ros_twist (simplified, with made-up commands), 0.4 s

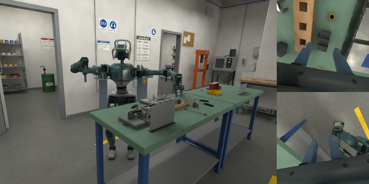R 318 -362 223, 0 0 -100, -97 -24 0, 26. L 379 607 88, 11 7 -99, -83 -55 -13, 52. Base. Camera 1966 80 502, -97 6 -23, 6 100 3

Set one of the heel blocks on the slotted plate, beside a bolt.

right_twist: {linear: {x: 0.000, y: 0.000, z: 0.000}, angular: {x: 0.00, y: 0.00, z: 0.00}}
right_gripper: {position: 0.026}
left_twist: {linear: {x: 0.002, y: 0.000, z: -0.009}, angular: {x: 0.00, y: 0.00, z: 0.00}}
left_gripper: {position: 0.052}
cmd_vel: {linear: {x: 0.000, y: 0.000}, angular: {z: 0.000}}
